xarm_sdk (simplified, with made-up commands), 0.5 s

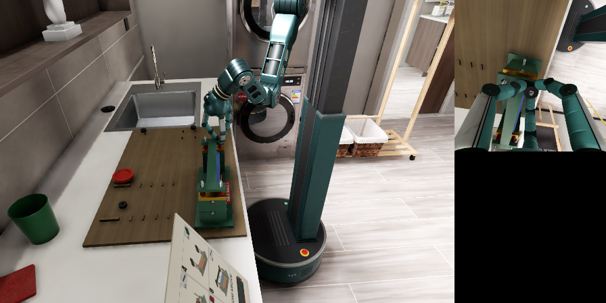R 372 275 177, 1 0 -100, -95 32 0, 23, tips 0 -16 151, 16 9 152, -22 12 153. Base. Camera 410 1110 672, -6 -83 -56, -100 9 -2
arm.set_servo_cartesian([372.3, 274.7, 177.3, -179.7, 0.3, -108.8])
arm.set_gripper_position(131)
arm.move_thumb(0.0, -16.2, 151.0)
arm.move_index(15.7, 9.1, 151.8)
arm.move_middle(-21.5, 12.4, 153.4)
base.move(0.0, 0.0, 0.0)

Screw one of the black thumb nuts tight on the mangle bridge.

arm.set_servo_cartesian([373.6, 275.7, 178.0, -179.8, 0.2, -109.6])
arm.set_gripper_position(159)
arm.move_thumb(0.0, -19.5, 150.8)
arm.move_index(17.0, 9.5, 150.9)
arm.move_middle(-22.9, 13.1, 152.2)
base.move(0.2, 0.0, 0.0)
